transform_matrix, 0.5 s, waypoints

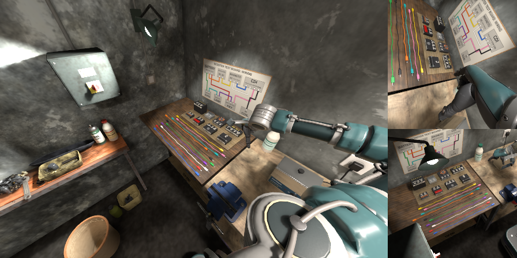R 307 -544 266, -11 -12 -99, 73 -69 0, 72, tips 15 -12 123, 15 105 124, 6 44 75, -10 40 66, -21 39 59. Base. Camera 115 -60 717, 58 -47 -66, -63 -77 0
matrix: 0.677 0.728 -0.113 0.307 0.717 -0.686 -0.125 -0.544 -0.169 0.003 -0.986 0.266; gripper: 0.072; thumb: 0.015 -0.012 0.123; index: 0.015 0.105 0.124; middle: 0.006 0.044 0.075; ring: -0.010 0.040 0.066; little: -0.021 0.039 0.059
base: 0.000 0.000 0.000

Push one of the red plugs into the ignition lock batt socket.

matrix: 0.677 0.728 -0.113 0.306 0.717 -0.686 -0.125 -0.544 -0.169 0.003 -0.986 0.266; index: 0.015 0.106 0.124; ring: -0.010 0.041 0.066
base: 0.031 0.012 -0.041
